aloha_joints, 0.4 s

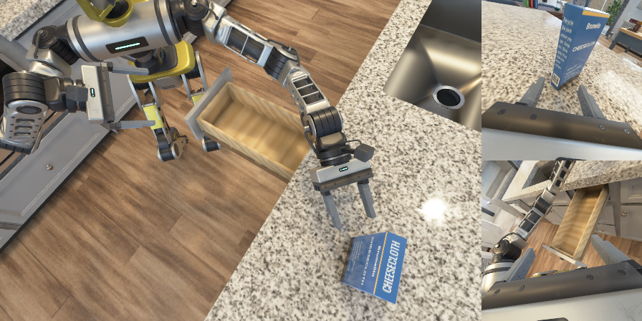R joints 83 21 -48 102 -70 76 11, 361 71 1076, -16 82 -54, 91 -9 -40, 110. L joints 67 48 -38 62 -130 44 8, 711 467 985, 93 8 -36, 9 -100 0, 64. Torso joints 273. Camera 741 265 1503, -38 -1 -93, 19 98 -9
[1.177, 0.843, -0.656, 1.090, -2.263, 0.763, 0.142, 0.58, 1.447, 0.358, -0.837, 1.777, -1.223, 1.322, 0.200, 1.00, 0.273]

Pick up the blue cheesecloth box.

[1.308, 0.663, -0.681, 0.710, -2.184, 0.644, -0.096, 0.58, 1.446, 0.358, -0.837, 1.774, -1.223, 1.323, 0.196, 1.00, 0.273]
